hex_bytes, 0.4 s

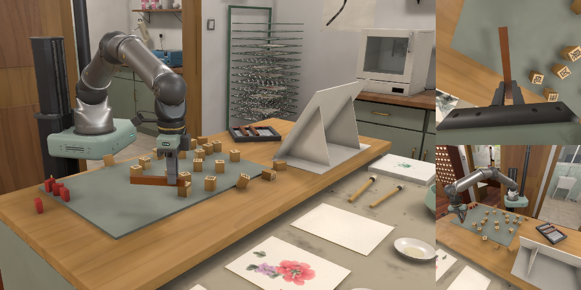R -109 374 901, 0 100 1, 12 -1 99, 14. Base. Camera 468, 0 30 95, 100 -1 0

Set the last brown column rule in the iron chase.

664CF880B78980DA72FFF800800800
